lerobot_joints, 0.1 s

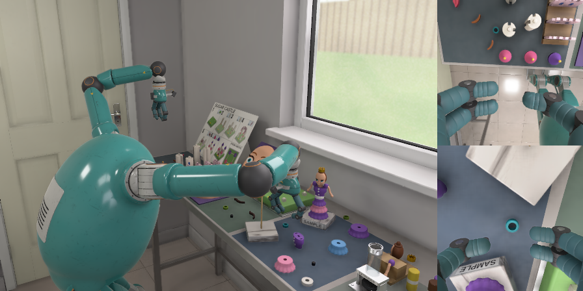R joints 106 87 -75 100 100 -88 -62, 512 -345 45, 0 -1 -100, -17 98 -1, 43, tips 0 -31 129, 12 29 130, -12 30 131. L joints 50 133 0 108 -44 99 -62, 347 370 261, 0 0 -100, 0 -100 0, 26, tips 0 22 129, 12 -21 130, -12 -21 130. Torso joints 388. Base. Camera -289 -1266 675, 48 83 -30, 86 -50 -1
{"right_j1.pos": 106.1, "right_j2.pos": 86.9, "right_j3.pos": -75.3, "right_j4.pos": 100.2, "right_j5.pos": 100.0, "right_j6.pos": -88.0, "right_j7.pos": -62.2, "right_grip.pos": 34, "right_thumb_x.pos": 0.0, "right_thumb_y.pos": -30.5, "right_thumb_z.pos": 129.4, "right_index_x.pos": 11.5, "right_index_y.pos": 28.8, "right_index_z.pos": 130.3, "right_middle_x.pos": -11.5, "right_middle_y.pos": 29.7, "right_middle_z.pos": 131.1, "left_j1.pos": 50.1, "left_j2.pos": 132.7, "left_j3.pos": -0.2, "left_j4.pos": 108.1, "left_j5.pos": -44.2, "left_j6.pos": 99.5, "left_j7.pos": -62.5, "left_grip.pos": 21, "left_thumb_x.pos": 0.0, "left_thumb_y.pos": 22.2, "left_thumb_z.pos": 129.5, "left_index_x.pos": 11.5, "left_index_y.pos": -20.8, "left_index_z.pos": 130.1, "left_middle_x.pos": -11.5, "left_middle_y.pos": -20.8, "left_middle_z.pos": 130.1, "t1.pos": 388.2, "forward.pos": 0.0, "left.pos": 0.0, "turn_left.pos": 0.0}

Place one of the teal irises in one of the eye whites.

{"right_j1.pos": 105.7, "right_j2.pos": 86.9, "right_j3.pos": -75.4, "right_j4.pos": 100.5, "right_j5.pos": 99.7, "right_j6.pos": -87.6, "right_j7.pos": -62.0, "right_grip.pos": 33, "right_thumb_x.pos": 0.0, "right_thumb_y.pos": -28.0, "right_thumb_z.pos": 129.4, "right_index_x.pos": 11.5, "right_index_y.pos": 26.8, "right_index_z.pos": 130.2, "right_middle_x.pos": -11.5, "right_middle_y.pos": 27.3, "right_middle_z.pos": 130.6, "left_j1.pos": 50.0, "left_j2.pos": 132.7, "left_j3.pos": -0.2, "left_j4.pos": 108.0, "left_j5.pos": -44.2, "left_j6.pos": 99.5, "left_j7.pos": -62.5, "left_grip.pos": 20, "left_thumb_x.pos": 0.0, "left_thumb_y.pos": 22.2, "left_thumb_z.pos": 129.6, "left_index_x.pos": 11.5, "left_index_y.pos": -21.1, "left_index_z.pos": 130.2, "left_middle_x.pos": -11.5, "left_middle_y.pos": -21.1, "left_middle_z.pos": 130.2, "t1.pos": 388.2, "forward.pos": -0.1, "left.pos": -0.3, "turn_left.pos": 0.0}
